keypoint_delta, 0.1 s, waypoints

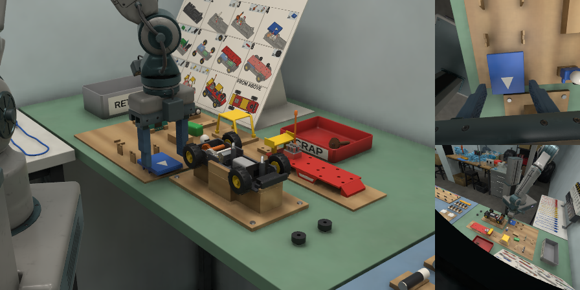R -102 441 1005, 0 100 0, 78 1 62, 66. Base. Camera 476, 0 39 92, 100 1 0

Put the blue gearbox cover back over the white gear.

R501513500499500500499500500 B500500500
